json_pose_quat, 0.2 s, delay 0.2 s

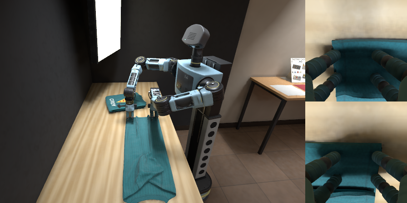R 433 -198 25, 0 0 -100, -21 -98 0, 41, tips 18 -28 131, 19 29 131, -19 29 132, -19 -29 131. L 253 -157 25, -1 0 -100, 21 98 0, 41, tips 19 28 131, 19 -29 131, -19 -29 131, -19 29 131. Base. Camera 655 877 778, -31 -82 -48, -94 33 4
{"right": {"position": [0.433, -0.198, 0.025], "rotation": [0.000, 0.994, -0.105, 0.000], "gripper": 0.041, "thumb": [0.018, -0.028, 0.131], "index": [0.019, 0.029, 0.131], "middle": [-0.019, 0.029, 0.132], "ring": [-0.019, -0.029, 0.131]}, "left": {"position": [0.253, -0.157, 0.025], "rotation": [0.003, -0.104, -0.995, -0.001], "gripper": 0.041, "thumb": [0.019, 0.028, 0.131], "index": [0.019, -0.029, 0.131], "middle": [-0.019, -0.029, 0.131], "ring": [-0.019, 0.029, 0.131]}, "base": [0.000, 0.000, 0.000]}

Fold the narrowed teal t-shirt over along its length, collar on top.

{"right": {"position": [0.433, -0.198, 0.021], "thumb": [0.018, -0.029, 0.131], "ring": [-0.019, -0.030, 0.131]}, "left": {"position": [0.252, -0.157, 0.020], "gripper": 0.040, "thumb": [0.019, 0.029, 0.131]}}
